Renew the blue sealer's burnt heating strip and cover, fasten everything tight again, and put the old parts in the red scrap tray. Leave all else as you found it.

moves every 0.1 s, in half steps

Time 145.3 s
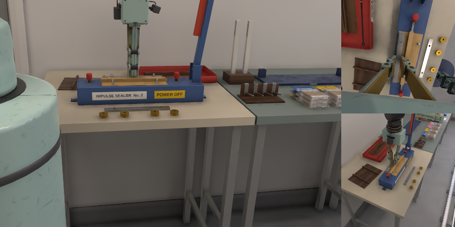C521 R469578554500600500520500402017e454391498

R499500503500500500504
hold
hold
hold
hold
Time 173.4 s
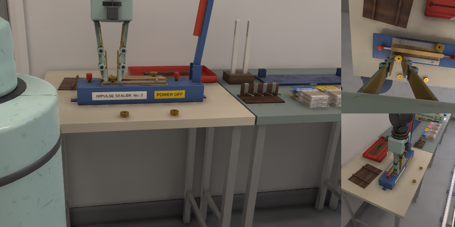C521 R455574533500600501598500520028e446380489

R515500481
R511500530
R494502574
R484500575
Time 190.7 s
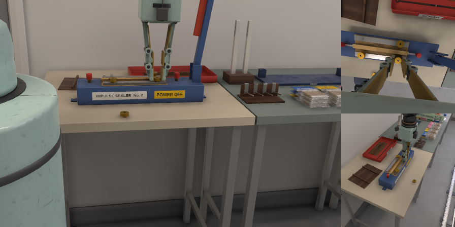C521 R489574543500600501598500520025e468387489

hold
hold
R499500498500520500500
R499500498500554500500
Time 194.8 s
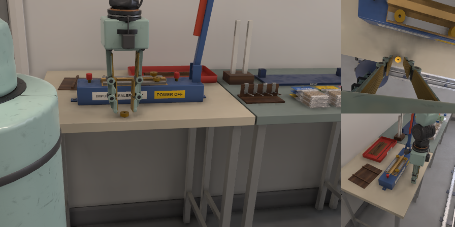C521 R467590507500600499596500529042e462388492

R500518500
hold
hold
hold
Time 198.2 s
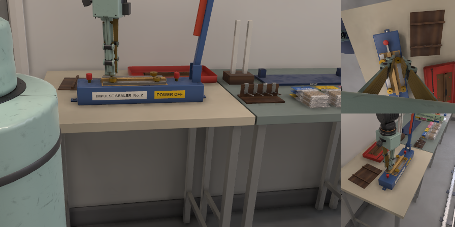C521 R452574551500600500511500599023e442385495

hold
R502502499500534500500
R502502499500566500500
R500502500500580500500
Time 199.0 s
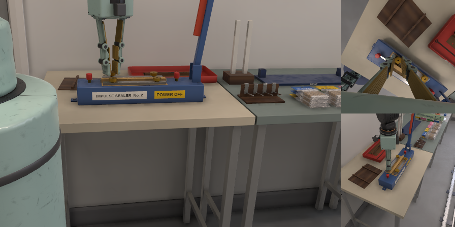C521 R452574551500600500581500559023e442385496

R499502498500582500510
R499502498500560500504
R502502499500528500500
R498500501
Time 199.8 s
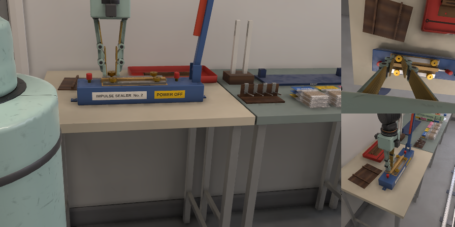C521 R452574548501600501598499520028e442384494

R514500479
R510500524
R497502571
R484502577
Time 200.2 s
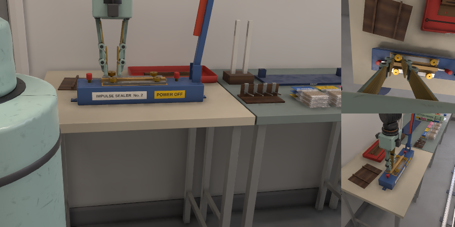C521 R452574551499600500598501520028e443386496

R481502543
R489500478
R506500430
R516500423
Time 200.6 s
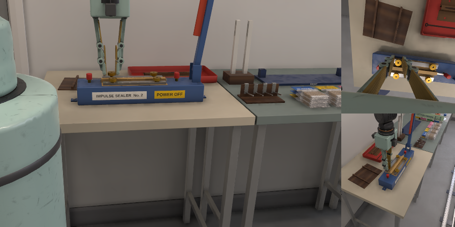C521 R451574553501600500598499520028e442385495

R518500460
R511502522
R497502571
R484500577
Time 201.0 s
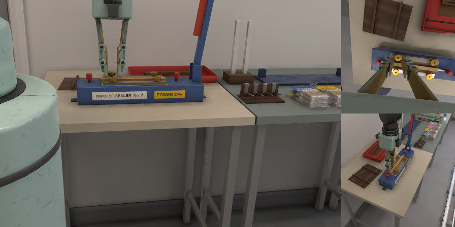C521 R453574548499600500598501520028e443386496

R482500540
R489500478
R504502431
R516502423
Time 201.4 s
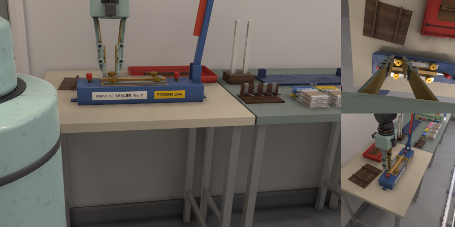C521 R452574550501600500598499520027e442385495

R518500460
R511500522
R496500569
R484500577
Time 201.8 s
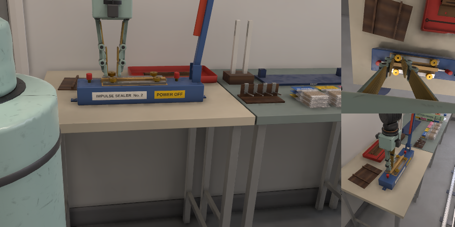C521 R452574551499600500598501521027e443386496

R482500540
R490500480
R504502431
R516500423
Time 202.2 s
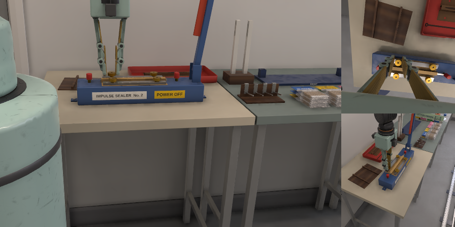C521 R451574553501600500598499520028e442385496

R520500459
R512500516
R497502562
R485502568
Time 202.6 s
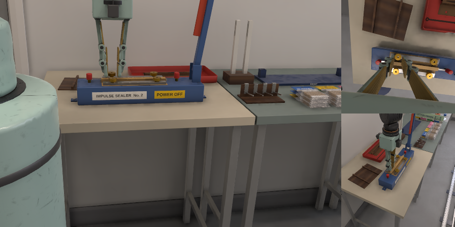C521 R452574550499600500598501521028e443386496

R483500537
R489500487
R501502448
R512500443
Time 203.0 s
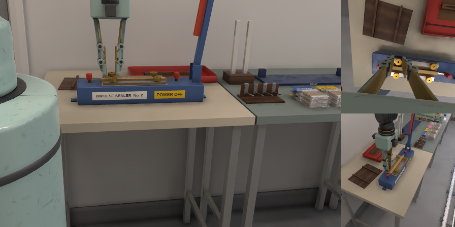C521 R452575551501600500598499520028e442386496

R516498470
R512500514
R499502552
R488502557
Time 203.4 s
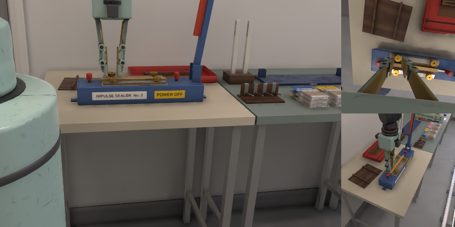C521 R453574549500600501598500520028e443386496

R483502533
R487500495
R497500472
R505500469
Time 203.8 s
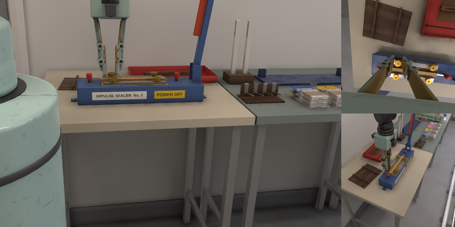C521 R451574554500600500598500520028e441386497

R506500481499502503484
R505502493
R502500499498500501500
hold
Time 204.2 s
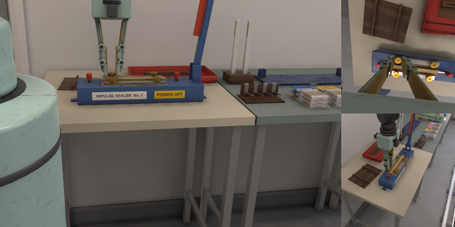C521 R452575551499600500598501520025e442386496

R499500498
R499500498500520500500
R499500498500554500500
R499500498500576500500
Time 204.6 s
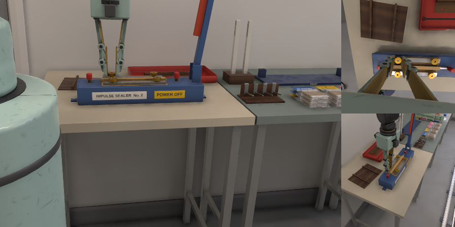C521 R452575551500600500600500503024e442386496

R500500500500584500500
R500500500500584500500
R500500500500582500500
R500500500500570500500
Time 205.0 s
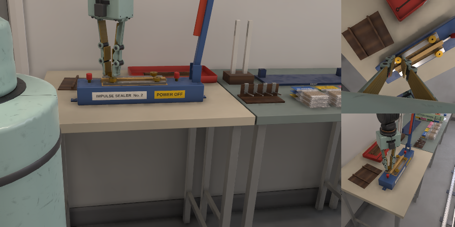C521 R452575551500600500584500445023e442386496

R500500500500540500500
hold
hold
R500500500500504500512
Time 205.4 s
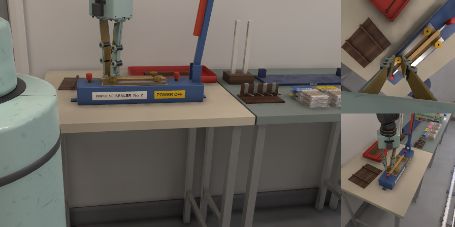C521 R452575551500600500574500433023e442386496

hold
hold
hold
hold
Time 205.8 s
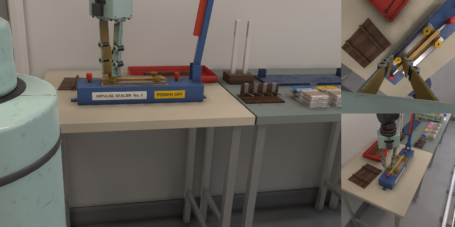C521 R452575551500600500573500432035e442386496

hold
R500498500
R500484500
R500466500
R503442492
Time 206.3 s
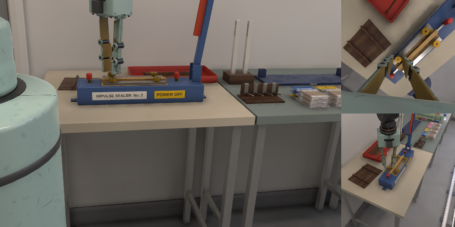C521 R452572551500600500573500432035e442384494

R502424481500500500540
R505416464500500500540
R506418448498500501540
R507428443498500501540
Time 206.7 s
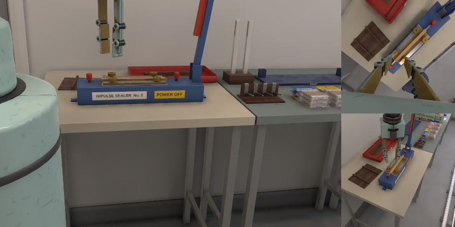C521 R453554544500600501573501432057e441371480

R506434444498500501533
R506452457
R504472471496500500500
R503488487
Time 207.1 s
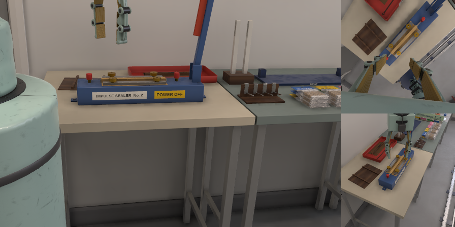C521 R454544534500600502573501432090e440362468

R500496496
hold
hold
hold
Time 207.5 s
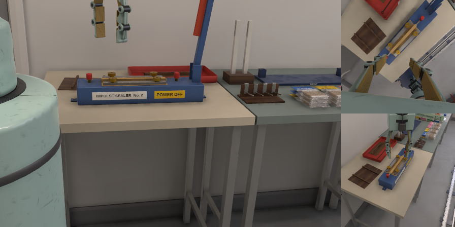C521 R454543534500600500573500432090e440362468

hold
hold
hold
hold
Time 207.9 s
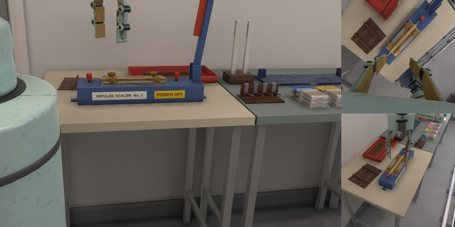C521 R454543534500600500573500432090e440362468

hold
hold
hold
hold
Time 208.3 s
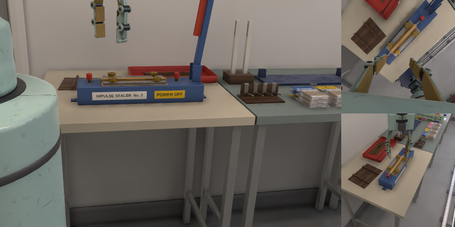C521 R454543534500600500573500432090e440362468

done
